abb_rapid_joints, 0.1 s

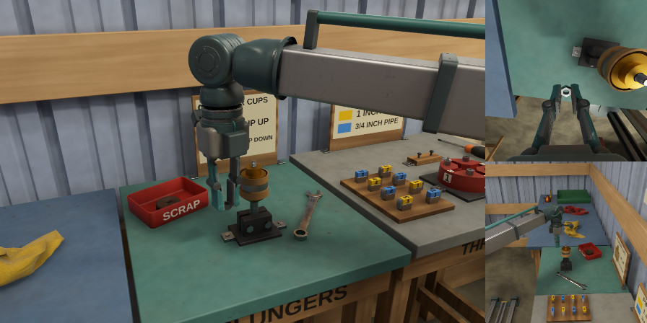R joints 47 95 161 160 0 -95 -148, 579 -572 110, 0 0 -100, -98 -19 0, 16. Torso joints 584. Camera 743 -51 401, -33 -87 -38, -93 36 -2
MoveAbsJ [47.3,95.4,161.2,160.4,0.1,-95.1,-148.1], vmax, fine, tool0;
g_MoveTo 16.0;
Set_torso [584.0];

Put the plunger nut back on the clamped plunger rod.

MoveAbsJ [50.0,99.2,163.1,162.4,0.1,-98.9,-157.3], vmax, fine, tool0;
g_MoveTo 0.0;
